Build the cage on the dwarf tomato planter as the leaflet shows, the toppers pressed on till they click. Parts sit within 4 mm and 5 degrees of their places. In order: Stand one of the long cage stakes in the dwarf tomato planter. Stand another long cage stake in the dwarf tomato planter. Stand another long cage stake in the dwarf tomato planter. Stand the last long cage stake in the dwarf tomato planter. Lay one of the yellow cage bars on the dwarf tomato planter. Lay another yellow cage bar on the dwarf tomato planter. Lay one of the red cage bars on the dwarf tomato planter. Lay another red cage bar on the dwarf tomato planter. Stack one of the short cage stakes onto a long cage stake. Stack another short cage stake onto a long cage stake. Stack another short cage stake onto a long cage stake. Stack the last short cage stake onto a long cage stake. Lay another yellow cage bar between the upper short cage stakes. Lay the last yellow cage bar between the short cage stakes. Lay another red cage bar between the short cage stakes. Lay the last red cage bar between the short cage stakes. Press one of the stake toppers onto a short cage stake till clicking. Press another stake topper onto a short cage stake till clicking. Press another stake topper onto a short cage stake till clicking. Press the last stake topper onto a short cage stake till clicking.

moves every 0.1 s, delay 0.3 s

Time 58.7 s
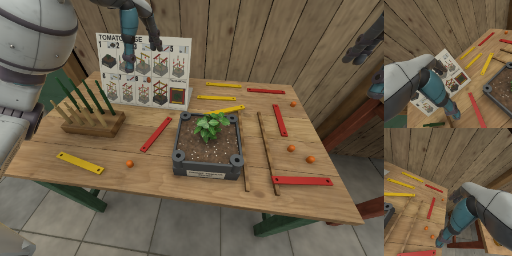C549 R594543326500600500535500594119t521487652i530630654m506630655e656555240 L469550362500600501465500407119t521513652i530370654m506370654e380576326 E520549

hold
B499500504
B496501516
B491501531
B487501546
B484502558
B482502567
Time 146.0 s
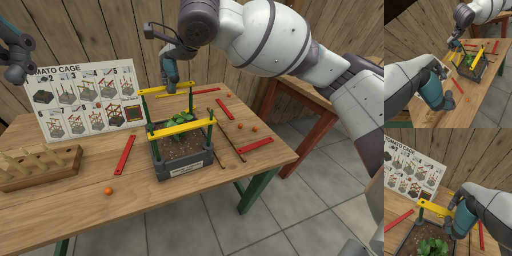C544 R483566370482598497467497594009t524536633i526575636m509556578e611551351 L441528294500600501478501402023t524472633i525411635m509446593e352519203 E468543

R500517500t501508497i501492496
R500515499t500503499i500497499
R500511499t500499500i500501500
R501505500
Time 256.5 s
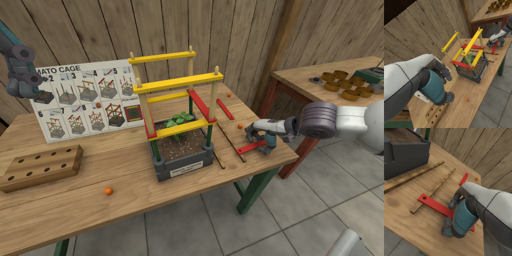C544 R570626356491600498457498590016t524532633i525583636m509554593e676539269 L441528294500600500478500402036t521470653i534414654m509414655e352521205 E468543

Rt500503500i500495500
Rt500504500i501495500
Rt500501499i500498499
Rt500504497i501495496m500500497
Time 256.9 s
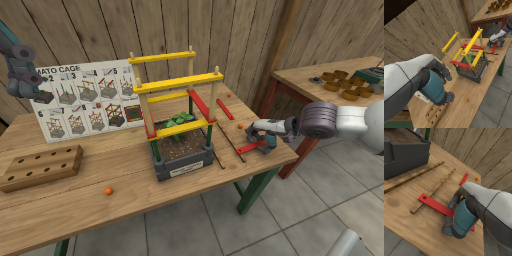C544 R570626356491600498457498590011t524534633i526578636m509554593e676539269 L441528294500600500478500402036t521470653i534414654m509414655e352521205 E468543

Rt501508496i502491495m500499496
Rt501509496
Rt501510497i502490496m500500496
Rm500500496
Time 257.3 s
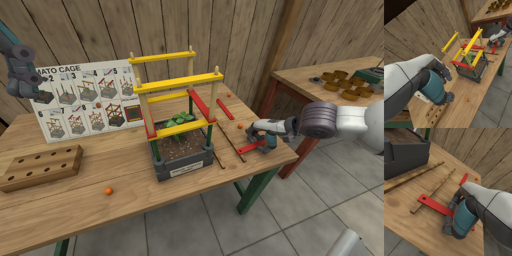C544 R570626356491600498457498590008t524536633i527576635m509554591e676539269 L441528294500600500478500402036t521470653i534414654m509414655e352521205 E468543

Rm500500496
Rm500500496
R500498500
R500495500m500500496
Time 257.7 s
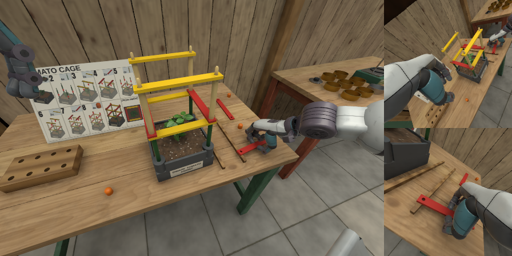C544 R570626356491600498457498590007t524537633i527575635m509553586e676539269 L441528294500600500478500402036t521470653i534414654m509414655e352521205 E468543

R500489500
R500481500
R500477500m500502498
R500478500
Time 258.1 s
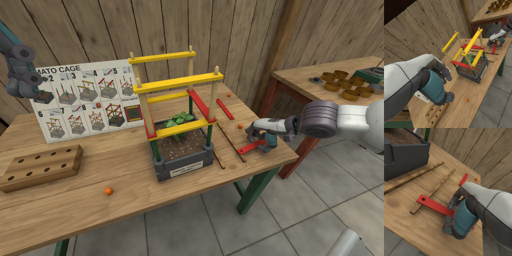C544 R570624356491600498457498590007t524537633i527575635m509554581e676539269 L441528294500600500478500402036t521470653i534414654m509414655e352521205 E468543

R500485500
hold
R500499501
hold
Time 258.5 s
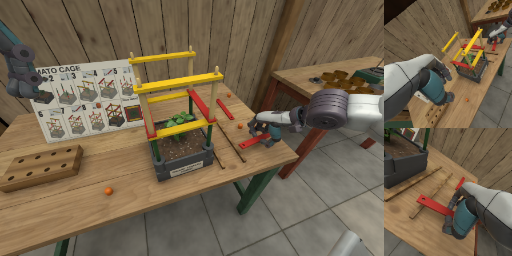C544 R570615357491600498457498590008t524537633i527575635m509555579e676537266 L441528294500600500478500402036t521470653i534414654m509414655e352521205 E468543

hold
hold
R494488501500498500500e500503502
R488474503501496500500e499504505
R482461505501494500500e498503511
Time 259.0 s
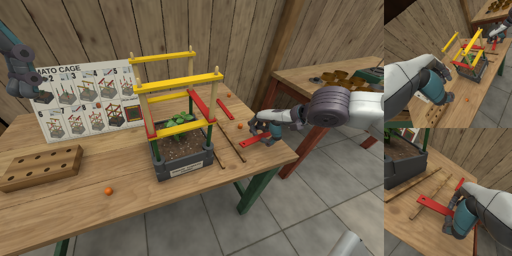C544 R570614357491600498457498590008t524537633i527575635m509555579e676536266 L441528294500600500478500402036t521470653i534414654m509414655e352521205 E468543

R479453506500493500500e496501518
R477449506500492500500e494500523
R477449506500492500500e492502527
R476449506500492500500e491504531
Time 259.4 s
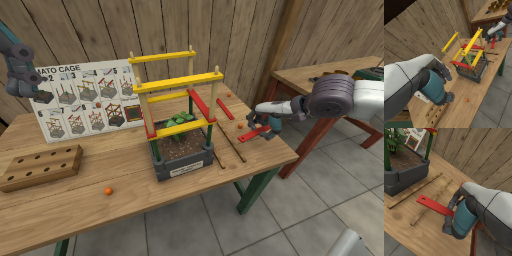C544 R567607357491600499454497589008t524537633i527575635m509555579e676537268 L441528294500600500478500402036t521470653i534414654m509414655e352520205 E468543

R476449507500492500500t503510496e490504534
R476449507501492500500e488503536
R476450506501492500500
R477449506500492500500
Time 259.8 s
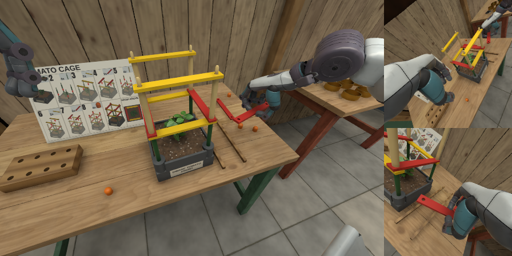C544 R556582360492600498442497582008t524537633i527575635m509555579e673538279 L441528294500600500478500402036t521470653i534414654m509414655e352520205 E468543

R476449506500492500500
R476449505500492500500
R474451504500491500500
R467458502501488500500
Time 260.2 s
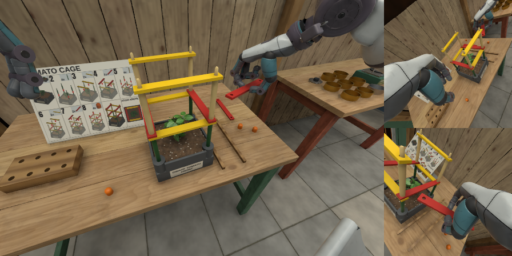C544 R546560363492600499433496574008t525537633i527575635m509555579e667539295 L441528294500600500478500402036t521470653i534414654m509414655e352521205 E468543

R459467500501485499500
R454477499501482499500
R451485498501481500500
R451490495501481500500e462492537 Le500500499
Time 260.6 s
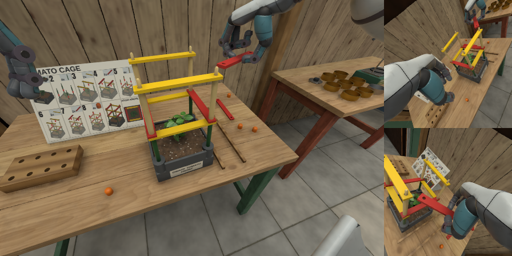C544 R534540364492600498423495563008t525537633i527575635m509555579e656536314 L441528294500600500478500402036t521470653i534414654m509414655e351521205 E468543

R452491493502481500500e461490533
R453491489502481500500e461492531
R454493486501481501500e461494528
R455493484501481501500
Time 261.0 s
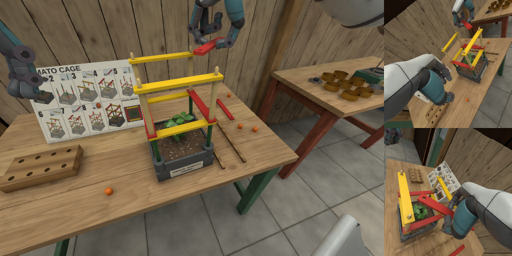C544 R514532363494600498408495540008t525537633i527575635m509555579e639533333 L441528294500600500478500402036t521470653i534414654m509414655e352521205 E468543

R457494481501481500500
R458496478501481500500
R458497475501481500500e459494520
R459497474501480500500
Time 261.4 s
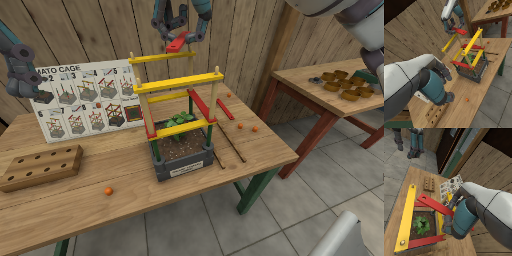C544 R494528357494600499401495511008t525537633i527575635m509555579e621529346 L441528294500600500478500402036t521470653i534414654m509414655e352520205 E468543

R462498475501482501500
R475509483500488501500
R490518493500495500500
R500515498
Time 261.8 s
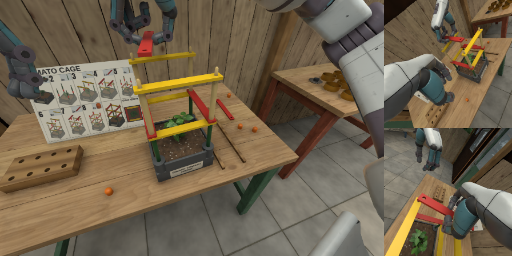C544 R476527347495600500402495482008t525537633i527575635m509555579e602528355 L441528294500600500478500402036t521470653i534414654m509414655e352521205 E468543

hold
hold
hold
hold
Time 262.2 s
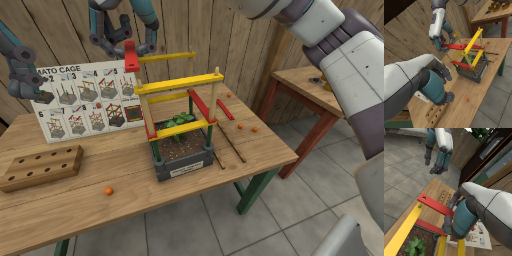C544 R469532343496600500404496471008t525537633i527575635m509555579e595530358 L441529294500600500478500402036t521470653i534414654m509414655e352521205 E468543

hold
hold
R500505501501498500500
R499511501502496499500
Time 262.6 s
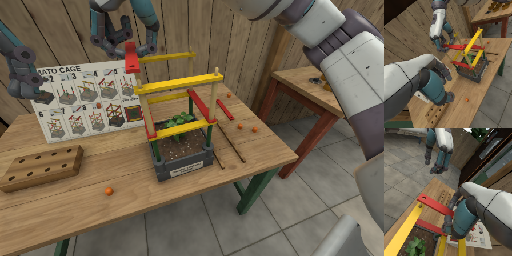C544 R470532343495600499404495472008t525537633i527575635m509555579e596530358 L441528294500600500478500402036t521470653i534414654m509414655e352521205 E468543

R499512500501496499500
R500509500e503500499
R500507500e504500499
R501506500
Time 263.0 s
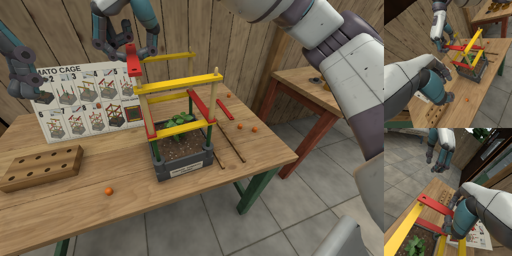C544 R469534343496600501405496469008t525537633i527575635m509555579e595532358 L441528294500600500478500402036t521470653i534414654m509414655e351521205 E468543

hold
hold
hold
hold
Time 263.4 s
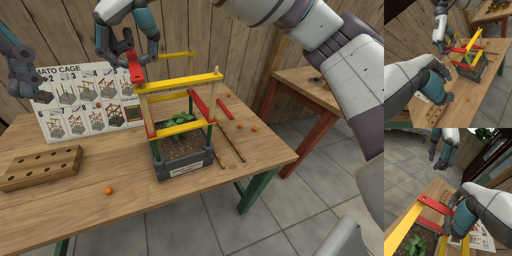C544 R469537343496600501406496467008t525537633i527575635m509555579e596532358 L441528294500600500478500402036t521470653i534414654m509414655e352520205 E468543

hold
R500506500t500505498i500495498
R500510500t501500500i500499500
R500508500t500499500i500501500
hold
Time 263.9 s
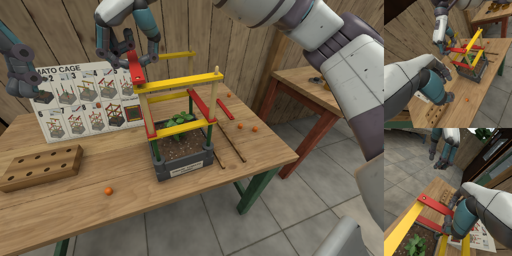C544 R470537343496600501406496467008t525537633i527575635m509555579e596532358 L441528294500600500478500402036t521470653i534414654m509414655e352520205 E468543

Rt500499500
Rt500498500i500501500
Rt500494501i500505500m500500501
Rt499490501i498512500m500499506
Rm500500507
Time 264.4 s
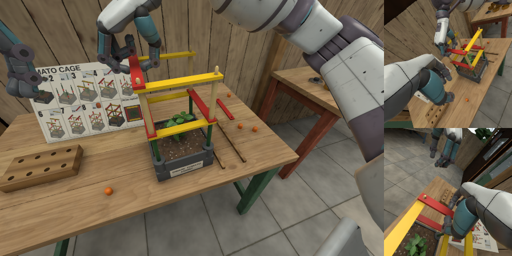C544 R470540343496600501406496467011t525535633i527577635m509555579e597533358 L441528294500600500478500402036t521470653i534414654m509414655e352520205 E468543

Rt499497500m500500507
R500497500t500502500m500500507
R500486500m500499506
R502475503m500500505
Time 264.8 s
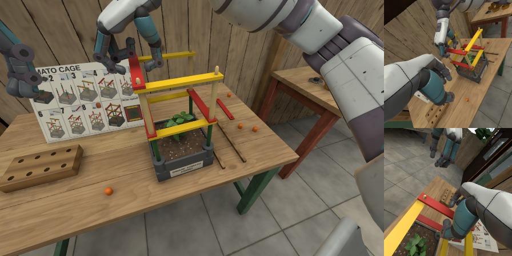C544 R470540343496600501406496467024t525526634i526587635m509555584e597533358 L441528294500600500478500402036t521470653i534414654m509414655e352520205 E468543

R512472513i500499500
R523476525500501500500m500500501e513493495
R533486535e524496491
R538496539
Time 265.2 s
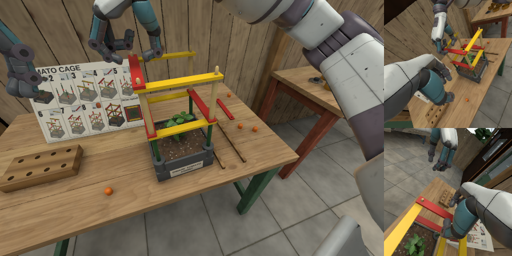C544 R471533344496600501406496467024t525528634i525589635m509554592e596531358 L441528294500600500478500402036t521470653i534414654m509414655e352520205 E468543

R539501541500501500500
R538503540
R537501540500501499500e520503491
R537501540e518500491
